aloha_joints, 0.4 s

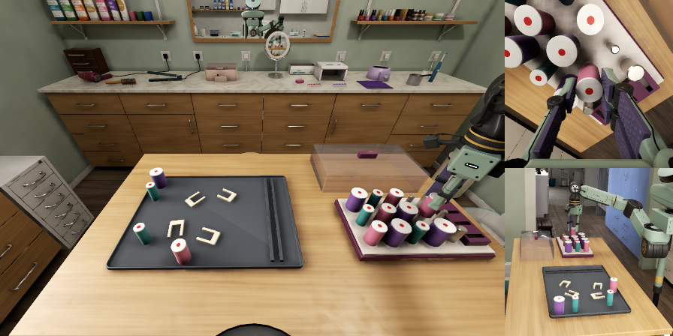R joints 94 108 -77 80 -74 105 -56, 568 -435 125, 0 0 -100, 72 -69 0, 30. Torso joints 593. Base. Camera 242 1 474, 78 1 -63, 1 -100 0
[1.645, 1.878, -1.346, 1.403, -1.298, 1.837, -0.980, 0.25, 0.593, 0.000, 0.000, 0.000]

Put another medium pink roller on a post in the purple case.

[1.663, 1.829, -1.379, 1.463, -1.332, 1.787, -0.968, 0.34, 0.593, 0.000, 0.000, 0.000]
